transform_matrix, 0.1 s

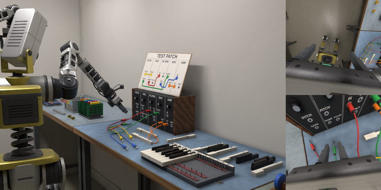R 322 -606 95, 2 -64 -76, -100 -3 0, 27. L 342 -3 464, 0 0 -100, 0 -100 0, 110. Base. Camera -1471 34 495, 91 -39 -16, -39 -92 0
right matrix: 0.026 -0.999 0.019 0.322 -0.764 -0.032 -0.645 -0.606 0.645 0.003 -0.764 0.095; gripper: 0.027
left matrix: 1.000 0.000 0.001 0.342 0.000 -1.000 0.001 -0.003 0.001 -0.001 -1.000 0.464; gripper: 0.110
base: 0.000 0.000 0.000

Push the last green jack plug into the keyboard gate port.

right matrix: 0.000 -1.000 -0.004 0.335 -0.764 0.003 -0.645 -0.597 0.645 0.003 -0.764 0.075
left matrix: 1.000 0.000 0.001 0.342 0.000 -1.000 0.001 -0.004 0.001 -0.001 -1.000 0.464
